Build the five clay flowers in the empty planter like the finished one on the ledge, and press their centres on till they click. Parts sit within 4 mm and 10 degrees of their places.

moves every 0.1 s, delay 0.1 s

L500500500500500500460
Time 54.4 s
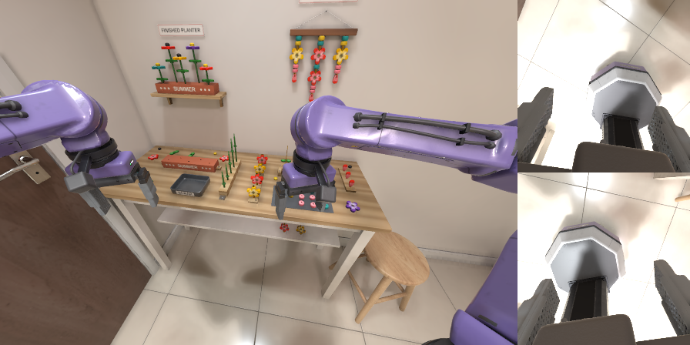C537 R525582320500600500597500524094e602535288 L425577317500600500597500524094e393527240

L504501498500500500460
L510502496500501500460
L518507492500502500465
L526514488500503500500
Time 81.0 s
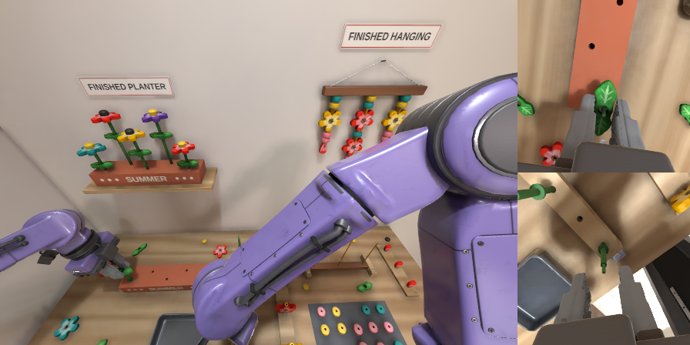C537 R487628272500600500589500454030e549518287 L400634305518598501505500400019e369565225

L500485500
L501481500e499501496
L508482500e500498500
L514486500
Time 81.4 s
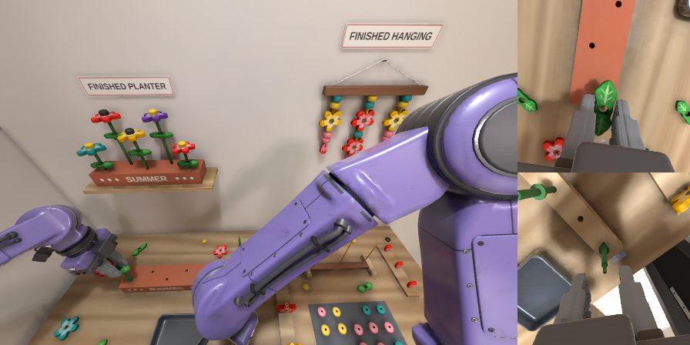C537 R487628272500600500589500454030e549518287 L400630305518598501505500400019e369565224

L519491500501500500500
L520494500
L516497500
hold
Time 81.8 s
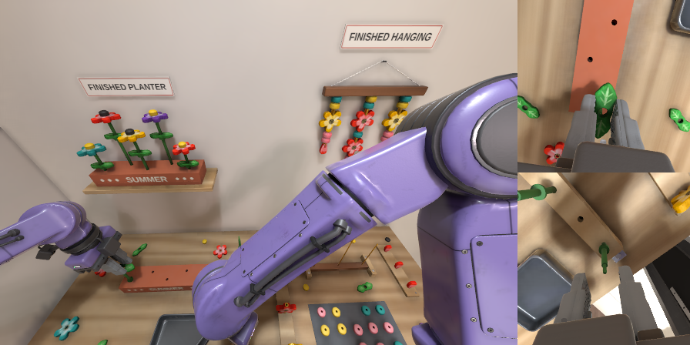C537 R487628272500600500589500454030e549518287 L405627305518598502505501400018e369564225

hold
hold
hold
L493502500500500498500
L485503500499499497500
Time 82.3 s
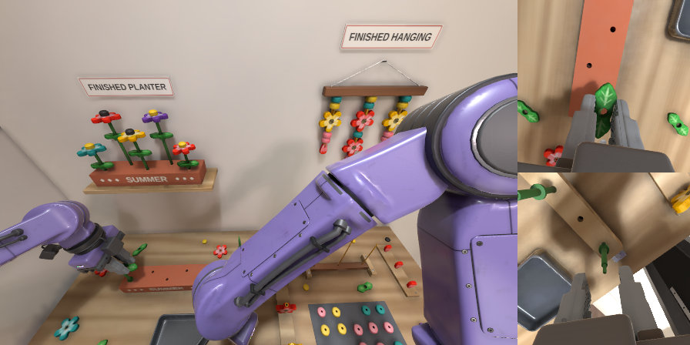C537 R487628272500600500589500454030e549518287 L407627305518598502505501400018e369563225

L481505500499499496500
L482506500499499496500
L488510500
L494513500
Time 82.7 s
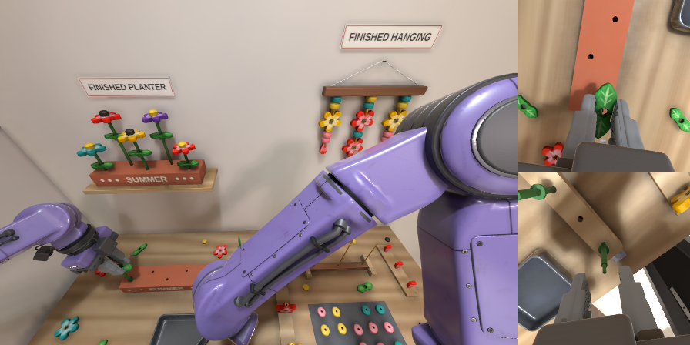C537 R487628272500600500589500454030e549518287 L402628305522598501506500400018e369565224

L498517500
L499518500
L500514500
hold
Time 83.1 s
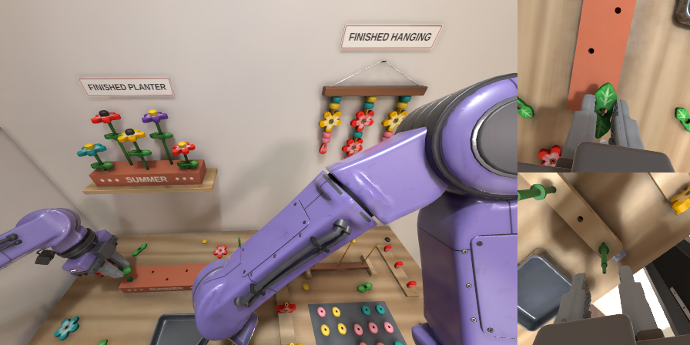C537 R487628272500600500589500454030e549518287 L400633305523597501506500400018e369566224

hold
hold
L500504500500500500500
hold
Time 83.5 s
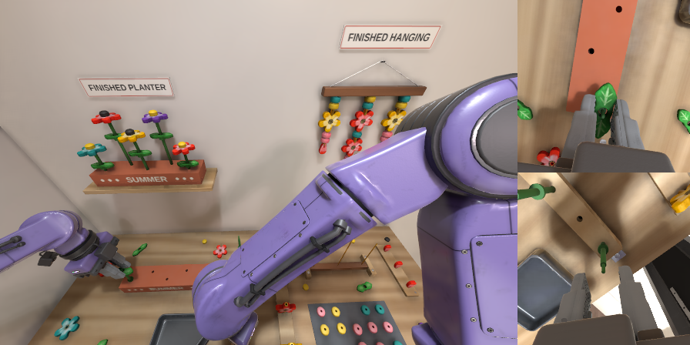C537 R487628272500600500589500454030e548518287 L400634305523597502506500400018e368566224

hold
L500501500
L500498500
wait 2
L500501500
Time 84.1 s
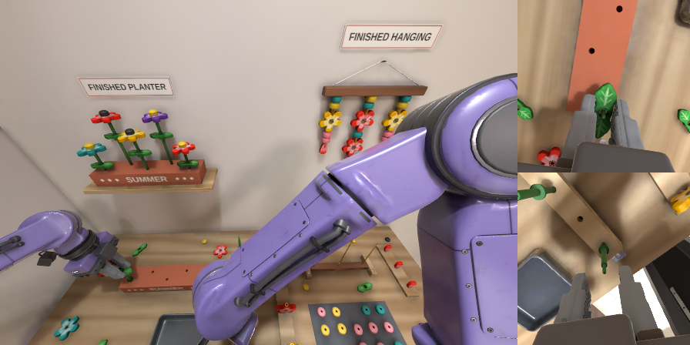C537 R487628272500600500589500454030e549518287 L401634305523597502506500400018e369566224

L500504500
L500505500
hold
hold
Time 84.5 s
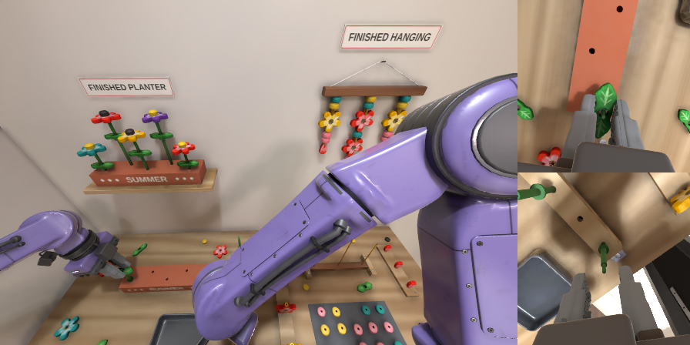C537 R487628272500600500589500454030e549518287 L400634305523597502506500400018e368566224

hold
L500501500
L500498500
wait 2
L500501500
L500504500
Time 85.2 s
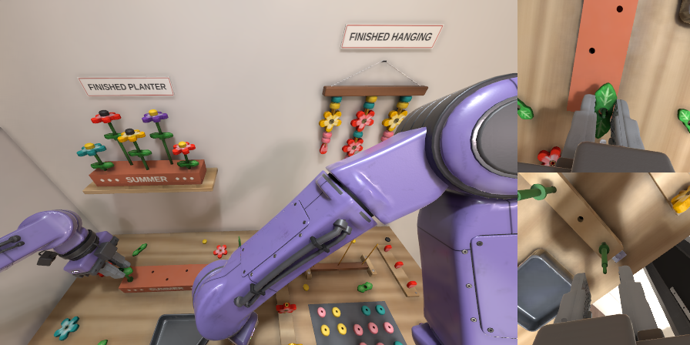C537 R487628272500600500589500454030e549518287 L401634305523597502506500400018e369566224

L500505500
hold
hold
hold
L500498500
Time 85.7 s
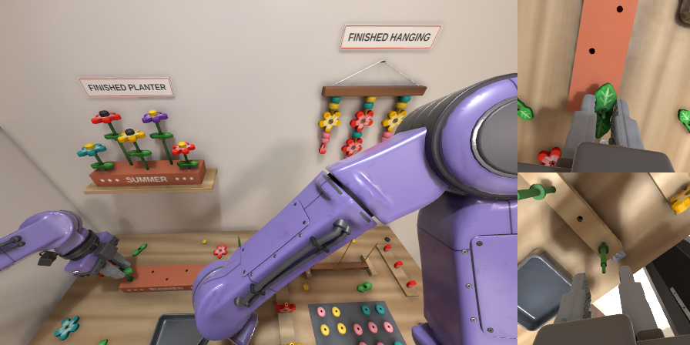C537 R487628272500600500589500454030e549518287 L400634306523597502506500400018e368566224

L500492500
L500486500
L501481500
L507482499
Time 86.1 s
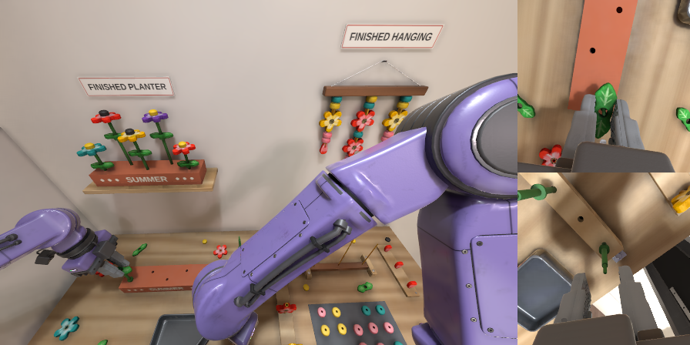C537 R487628272500600500589500454030e549518287 L401632305523597502506500400018e369566223

L514486499
L520491500
L521495500
L516497500
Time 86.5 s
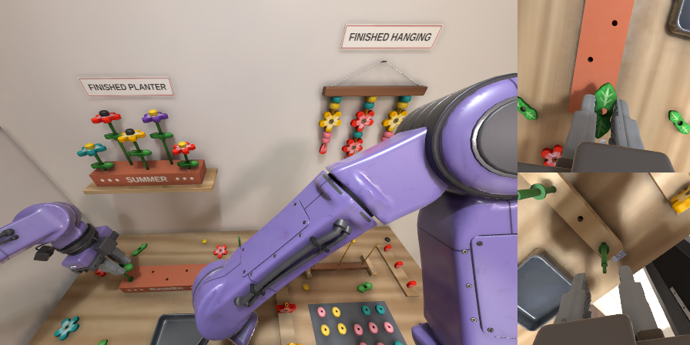C537 R487628272500600500589500454030e549518287 L405628305523597502506500400018e369564224

hold
hold
hold
hold
L492501500
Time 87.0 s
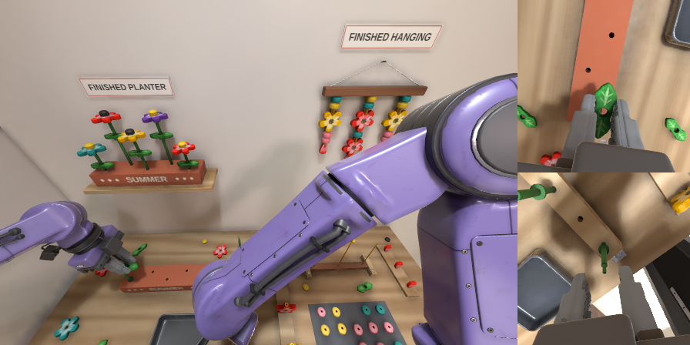C537 R487628272500600500589500454030e549518287 L408627305523597502506500400018e369563225

L484503500
L479505500
L480507500
L486510500
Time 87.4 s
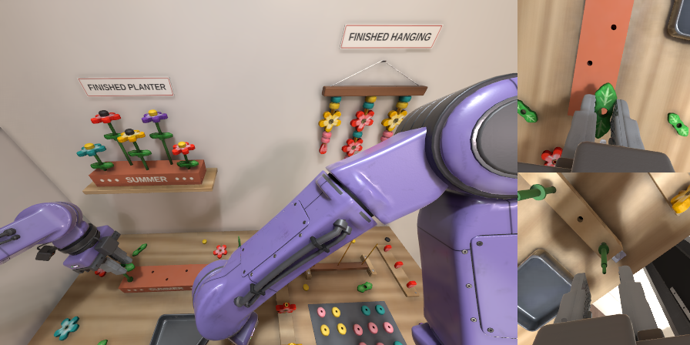C537 R487628272500600500589500454030e549518287 L404628305523597502506500400018e369564224

L493514500e499507500
L498517500e499507501
L499518500
L500514500
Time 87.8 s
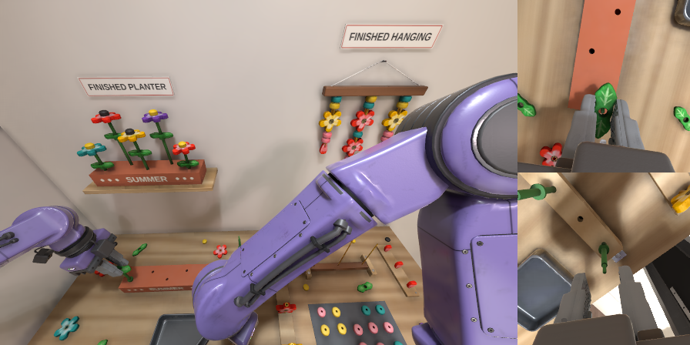C537 R487628272500600500589500454030e549518287 L401631305523597501506500400018e369566224

hold
hold
hold
hold
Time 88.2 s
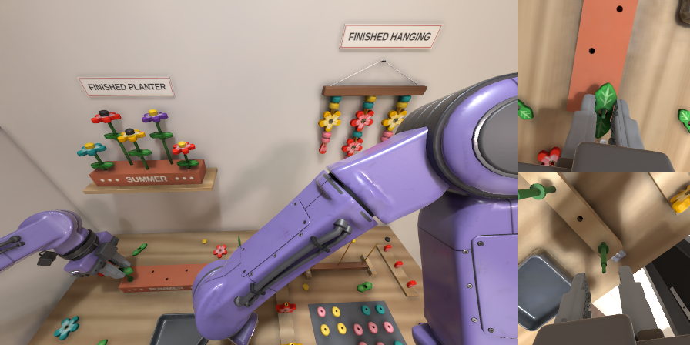C537 R487628272500600500589500454030e549518287 L400634305523597502506501400018e368567224

L499498500
L499492499
L500485500
L502481500
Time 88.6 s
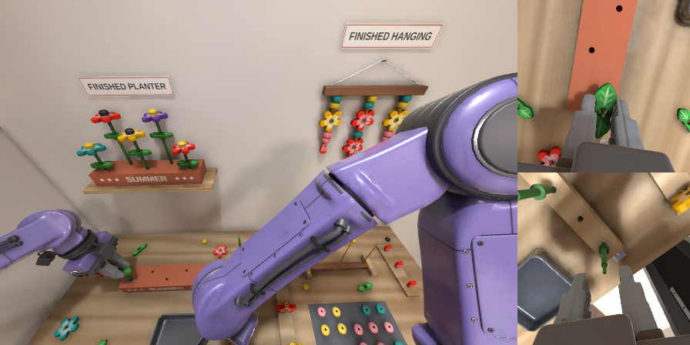C537 R487628272500600500589500454030e549518287 L400633305523597502506500400018e369566223

L508482500
L515486500
L519490500
L521494500
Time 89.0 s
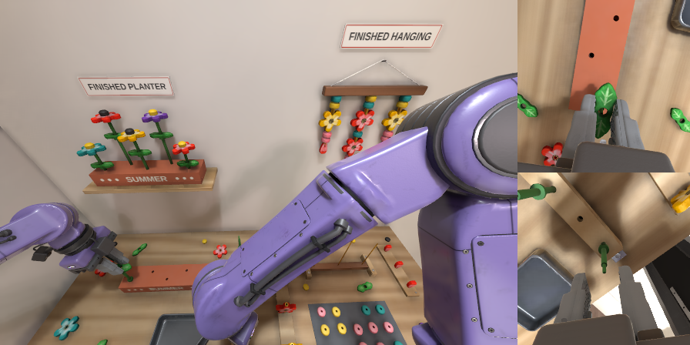C537 R487628272500600500589500454030e549518287 L403628305523597502506500400018e369565224

L516497500
hold
hold
hold
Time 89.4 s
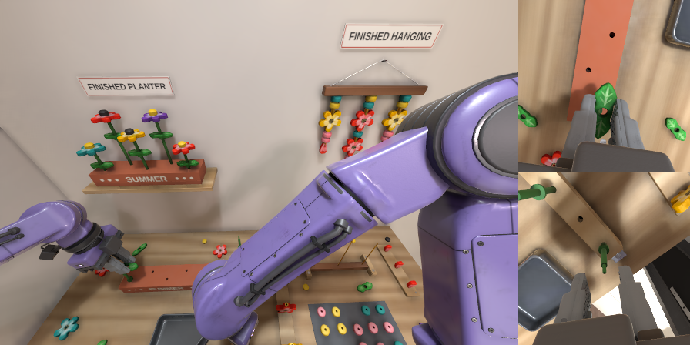C537 R487628272500600500589500454030e549518287 L408627305523597502506500400018e369563225

hold
L501499503500497500500
L502499507500494500500
L503503511500489501500
L504507515500484501500
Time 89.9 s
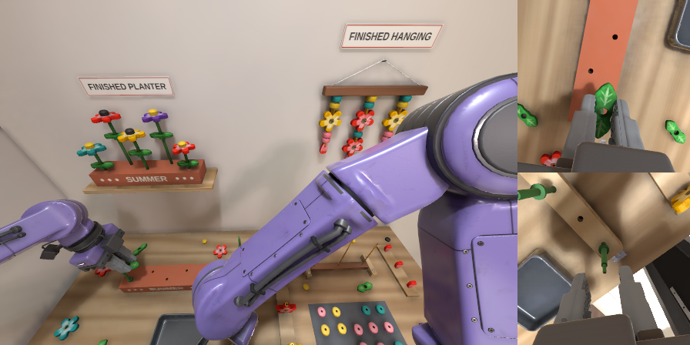C537 R487628272500600500589500454030e549518287 L408626307523597502510500400018e370563226

L505512517500479501500
L505514519500476501500
L505516518501475500500e503498513
L505517518501474500500e503499514
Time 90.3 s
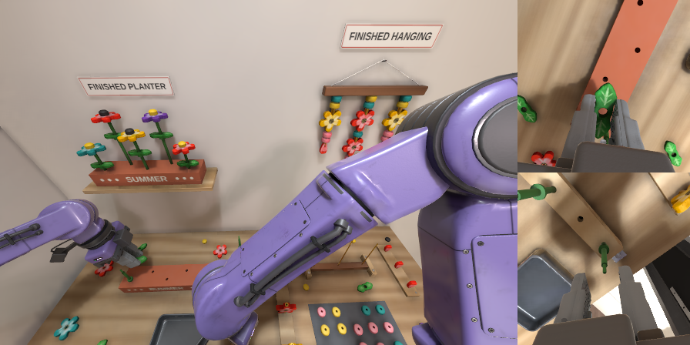C537 R487628272500600500589500454030e549518287 L409630312520598507532500405018e371560230

L505517518501474501500e503499514
L505518518501474501500e505496516
L505518517501474501500
L506518517501474500500
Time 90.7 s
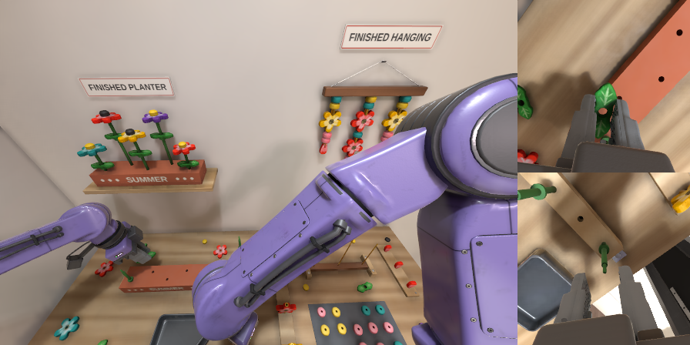C537 R487628272500600500589500454030e549518287 L411636318517598513558501418018e372560235

L506518516501474500500
L505519516501474500500
L505519516500474500500
L504518516500474500500e510496522
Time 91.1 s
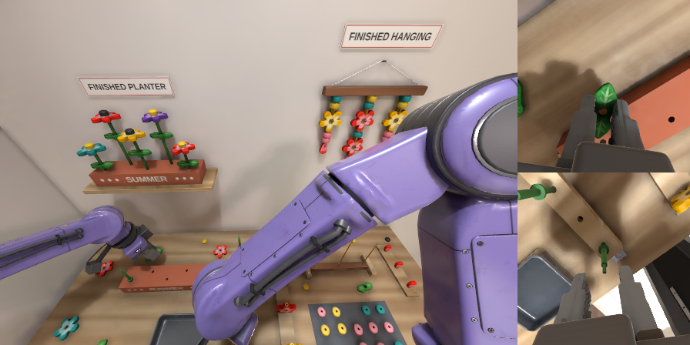C537 R487628272500600500589500454030e549518287 L412642323512598518579502438018e374557241

L503518516499474500500
L502518516499474500500
L501518517499475500500
L500518516498475500500
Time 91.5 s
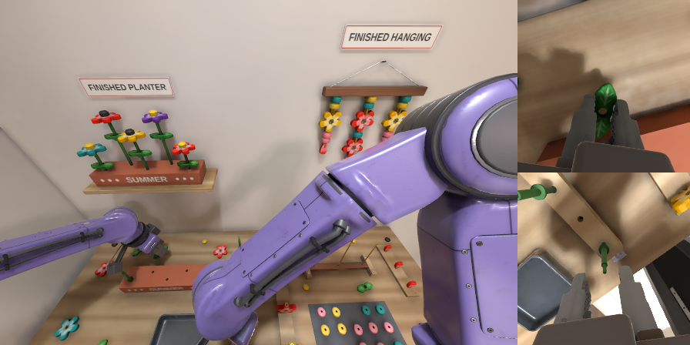C537 R487628272500600500589500454030e549518287 L413648328506598519593501464018e378556249

L499516515498477500500
L499514512498480500500
L499511509499484500500
L499508506499489500500
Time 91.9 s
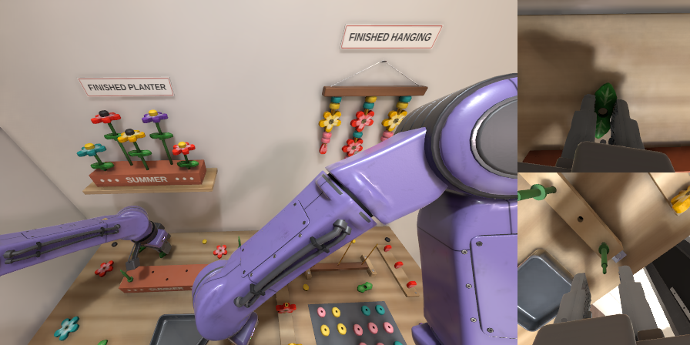C537 R487628272500600500589500454030e549518287 L413653333502598518599500488018e383555257

L500505503
hold
L500501500
Le497504498
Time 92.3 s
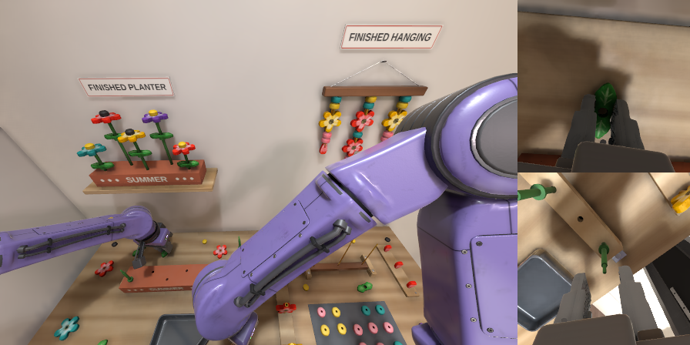C537 R487628272500600500589500454030e549518287 L413655334500599517600500495018e385555260

hold
hold
hold
hold
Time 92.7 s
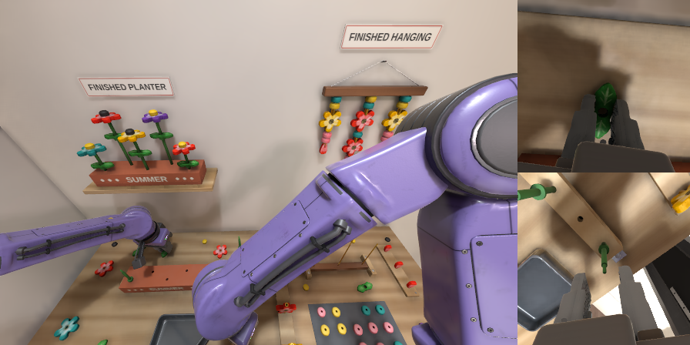C537 R487628272500600500589500454030e549518287 L413655334501598517600500495018e384556259

L501504500
L501508500
L500509500
L500508500500499500524
hold
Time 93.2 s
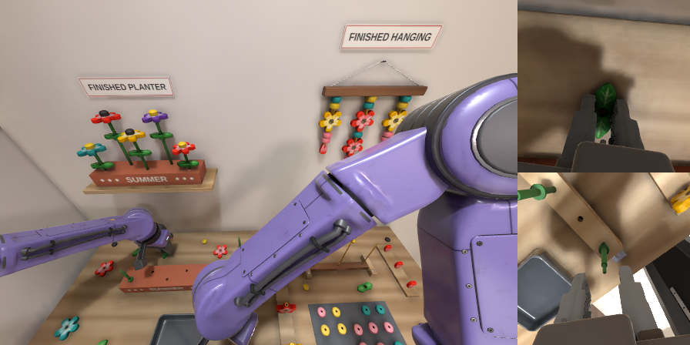C537 R487628272500600500589500454030e549518287 L413657334500599517600500495018e385557260

hold
hold
L500499500
L500494500
L500488500
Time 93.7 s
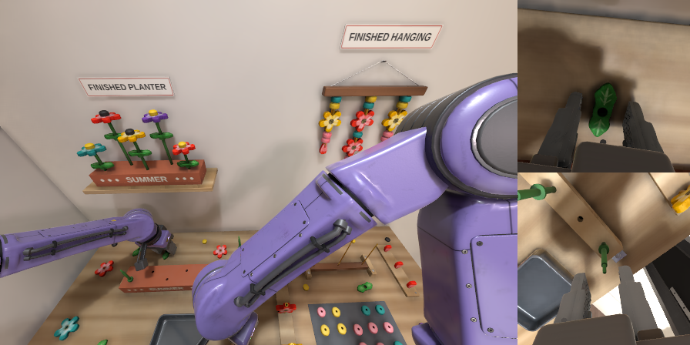C537 R487628272500600500589500454030e549518287 L413658334500599517600500496042e385557260

L500482500
L500481499
L500486499
hold
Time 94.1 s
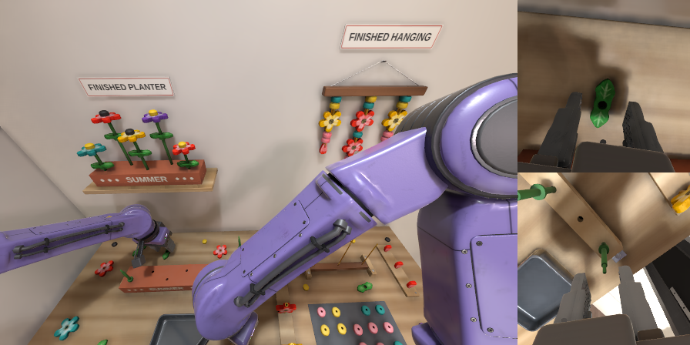C537 R487628272500600500589500454030e549518287 L413653334500598517600500496042e385555259

hold
hold
hold
L500505499500502500500
L500511498500503500500
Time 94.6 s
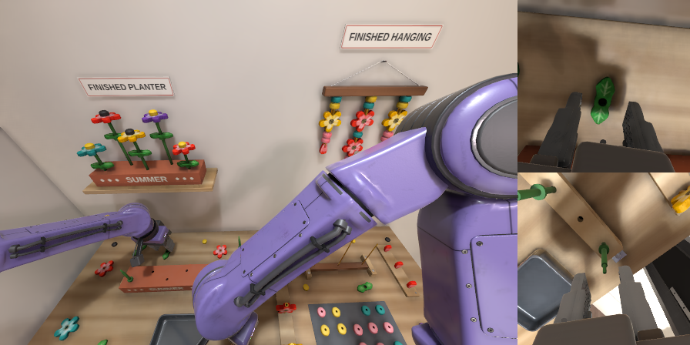C537 R487628272500600500589500454030e549518287 L413652334500598517600500496042e384554258

L500516498
L500518498500502499500
L500516499
L500511499
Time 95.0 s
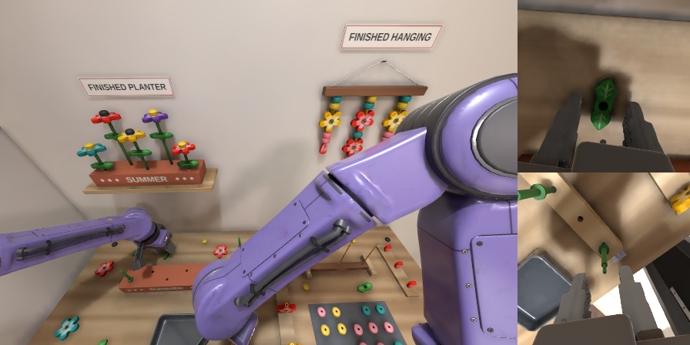C537 R487628272500600500589500454030e549518287 L413657333501599517600500493042e384556259

hold
hold
hold
L500500500500500500460
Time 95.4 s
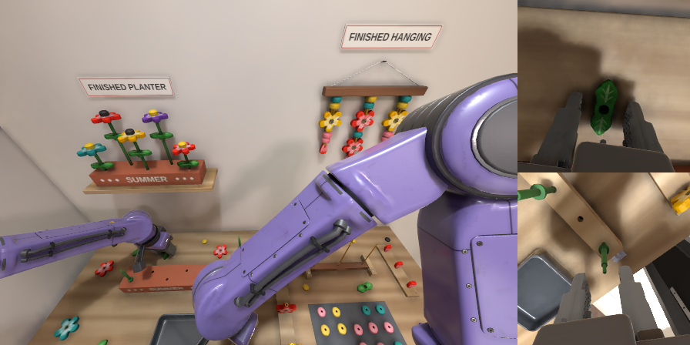C537 R487628272500600500589500454030e549518287 L413659333502599517600499493042e384557260

L500500500500500500460
L500500500500500500475
hold
L501499500
L501494500500502500500e497502497
L501489500501504501500
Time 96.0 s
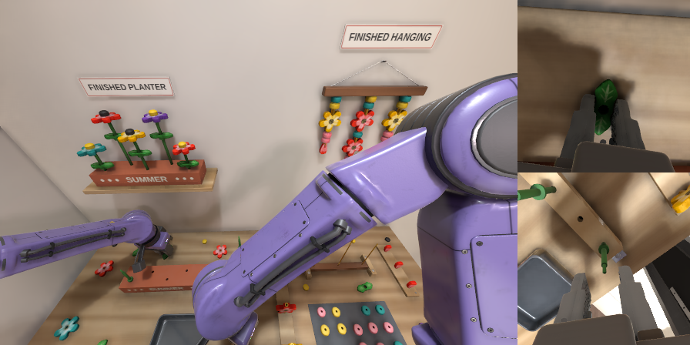C537 R487628272500600500589500454030e549518287 L413659333502599517600499493019e384557260

L500484498501510501500
L501481495501515501500
L501480491501520500500
L502479487501524500500
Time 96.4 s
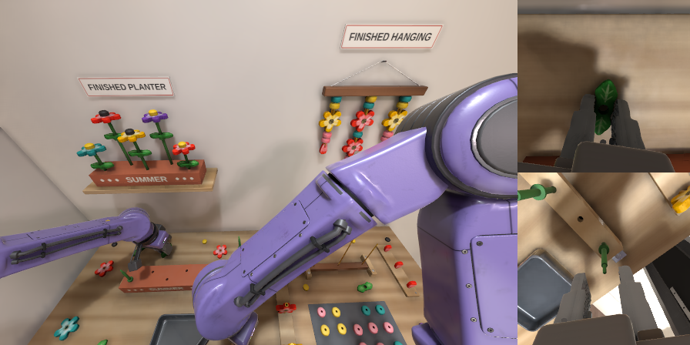C537 R487628272500600500589500454030e549518287 L413655333503598518599500484019e383557257

L502481483501525500500
L502482480501526500500
L502484478501526501500e486504475
L502485477500526501500e486506475
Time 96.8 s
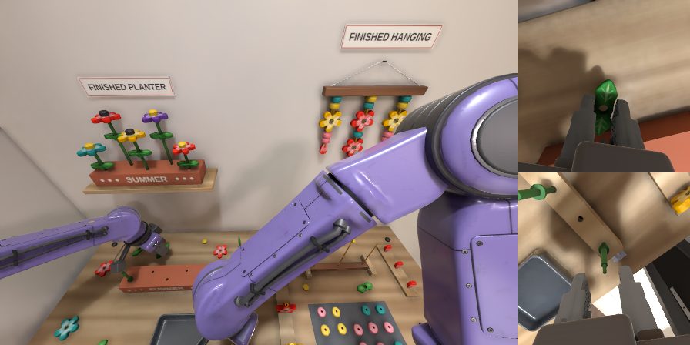C537 R487628272500600500589500454030e549518287 L414648328507598518591501458019e379556250

L502486477500526501500
L501486477499526500500
L501486476499526500500
L500486476499526500500
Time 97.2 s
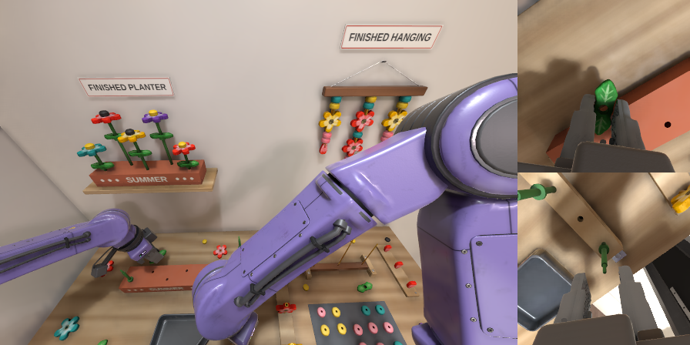C537 R487628272500600500589500454030e549518287 L414644321511598516575502434019e374558242

L500485477499526501500
L499485478499526501500
L497484479498526501500
L495483480498526500500
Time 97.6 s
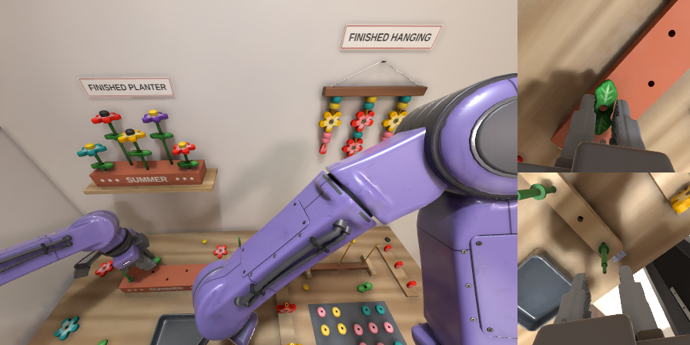C537 R487628272500600500589500454030e549518287 L414639313515598511553502415019e372560235

L493481482498526500500
L491481485499526500500e495508484
L489481489499525500500
L488483492500522500500
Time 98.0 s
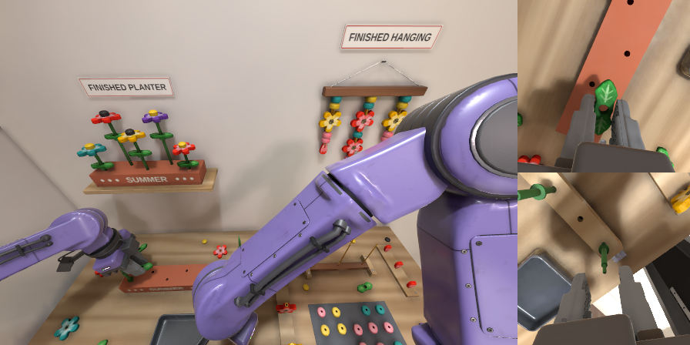C537 R487628272500600500589500454030e549518287 L412633307517598505526500404019e370561229

L487486496500516500500
L486489498
L489493500
L494496500
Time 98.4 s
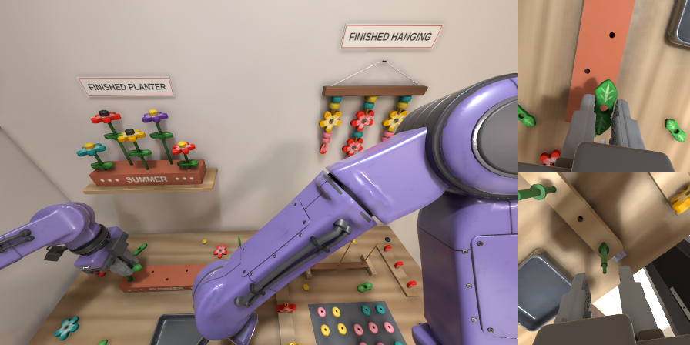C537 R487628272500600500589500454030e549518287 L408628305518598501506500400019e370562226

hold
hold
hold
L491502500
L483503500
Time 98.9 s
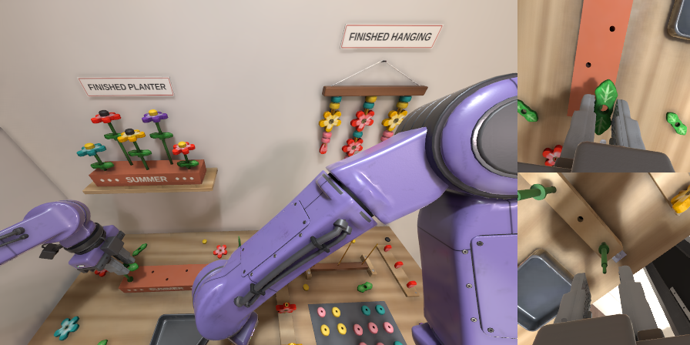C537 R487628272500600500589500454030e549518287 L407627305518598501506500400019e370562226

L478505500
L480506500
L487510500
L493514500
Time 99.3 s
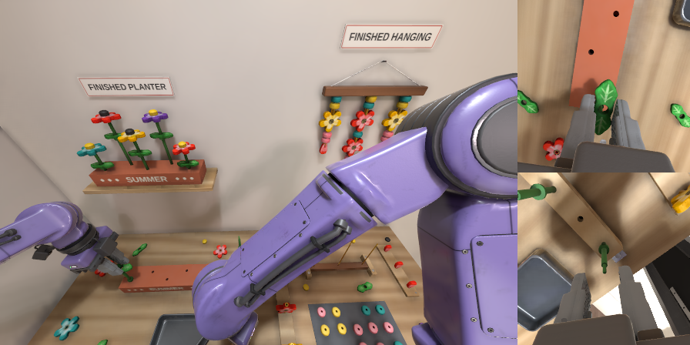C537 R487628272500600500589500454030e549518287 L401628305518598501506500400019e369564224

L498518500
L499519500
L500514500
hold
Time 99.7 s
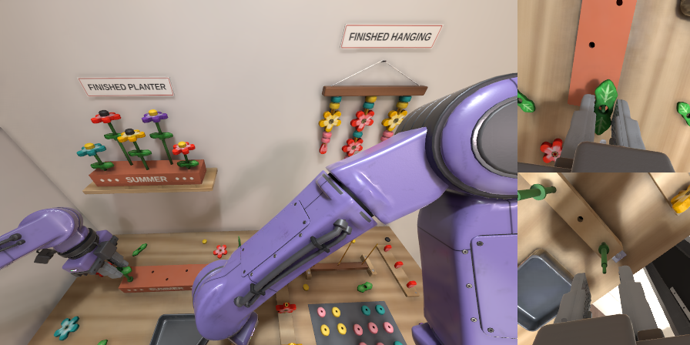C537 R487628272500600500589500454030e549518287 L399633305518598501506500400019e369565224

hold
hold
hold
R501511500 L500508500
R501523501 L500517500
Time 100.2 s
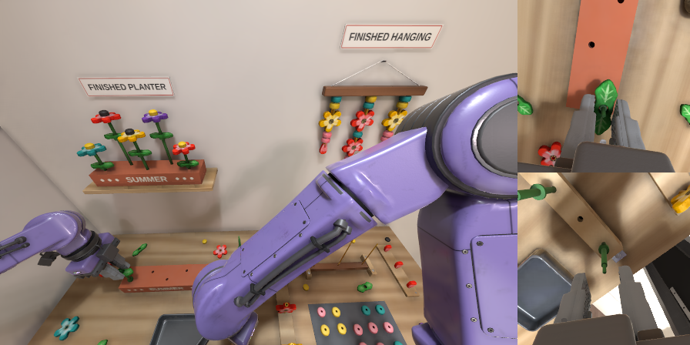C537 R487628272500600500589500454030e549518287 L399635305518598501506500400019e369566225

R502535501 L500525500
R501539501e469510502 L500527501
R501533500e473509502 L500522501
R501523500e481507501 L500515500
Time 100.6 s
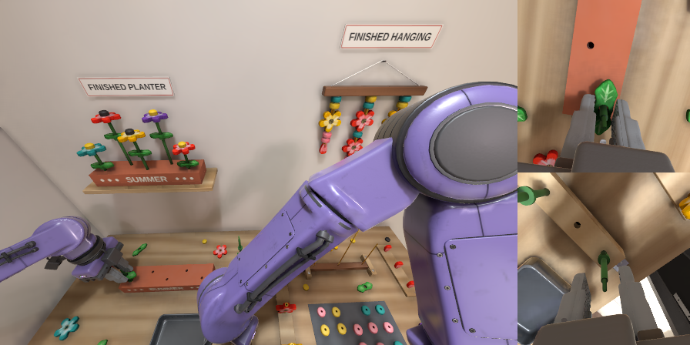C537 R488637273500600500589500454030e542519287 L399642305518598501506500400019e369566226

R501512500e490504500 L500508500
Re496502499
L501501500
R500500500501500500470 L501500500500500500517
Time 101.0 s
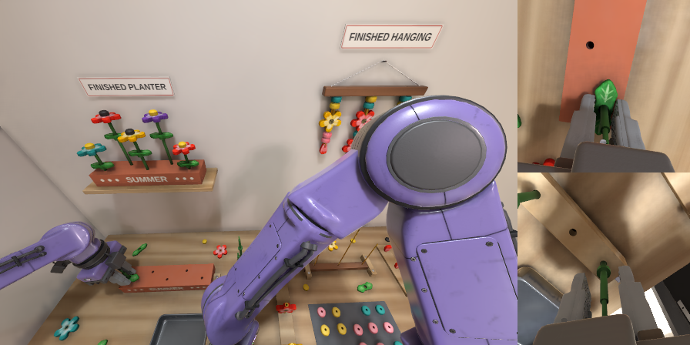C537 R488643273500600500589500454030e537521287 L399646305518598501506500400019e369567227

hold
L500500500
hold
R500499500 L500498500
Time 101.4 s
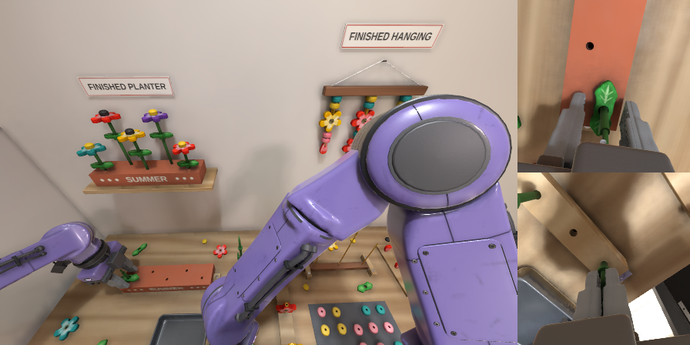C537 R488643273500600501589500454006e537521286 L400646305518598501506500400036e369567227

R500492500 L500491500
R500484500 L500482500
R500473500e524493503 L500469500
R499467501 L500459500
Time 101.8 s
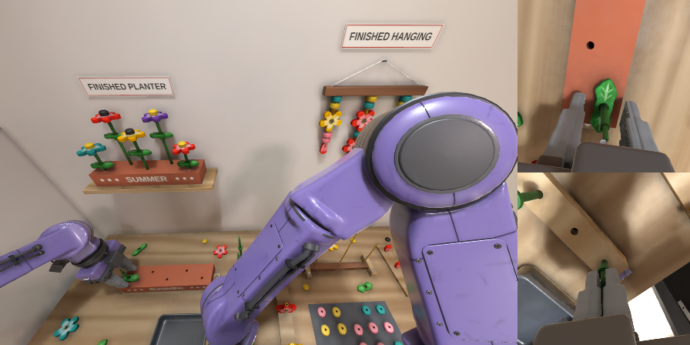C537 R488641273500600501589500454006e539520286 L400644305518598501506500400036e369567226

R493470509 L498460498500498501500
R485478518 L494468495499496501500
R474485530 L487484489499491502500
R465490539e491516517 L479499484499487503536
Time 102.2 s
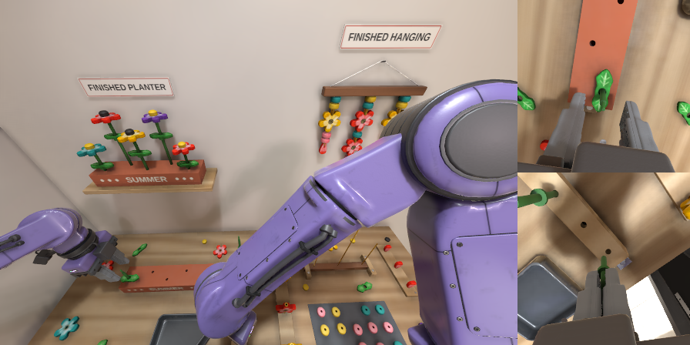C537 R486631275500600501589500454006e545519288 L399632305517599502507500400036e369565223

R459493546e485521520 L472511479499482504500
R456496549e480524521 L467517476499478504500
R455499551 L465521474498476505500
R455502550 L465523473498475505500
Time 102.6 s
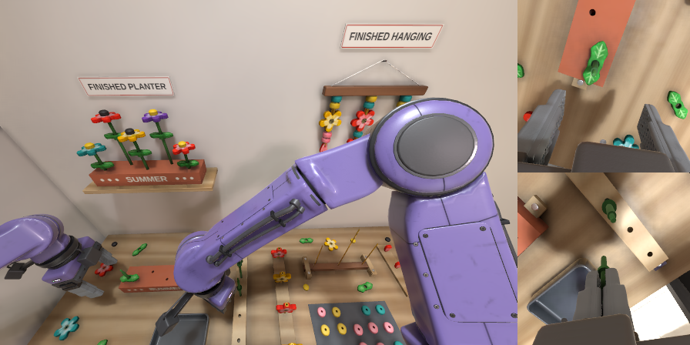C537 R474628288501600500589500454006e542525294 L391632299513599503524500403072e368571215

R458504547 L465525473498475505500
R464506542e476528513 L465526473497475505500
R473508533e481524511 L465526473497475505500
R481510523500500501500 L466526473496475505500
